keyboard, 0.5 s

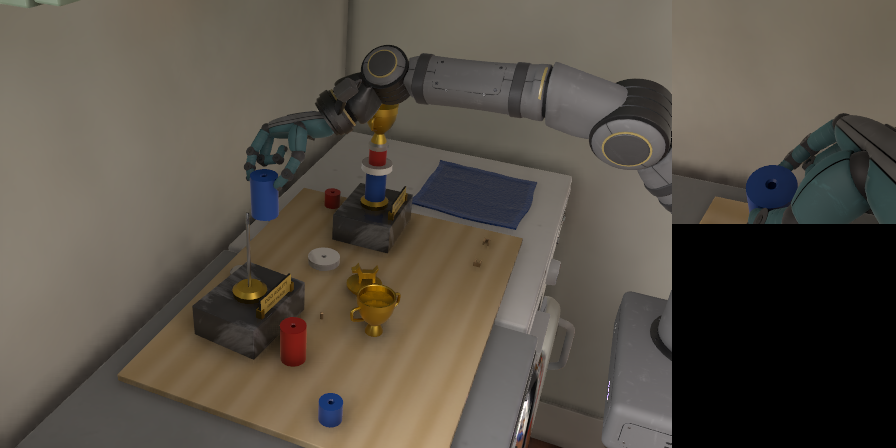R -81 433 836, -36 72 -60, -86 0 51, 20, tips 13 16 104, 12 61 105, 6 37 53. Base. Camera 702, 2 52 86, 100 -4 0

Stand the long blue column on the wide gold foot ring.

> a11 f1 w7 x15 middle 0 1 -1
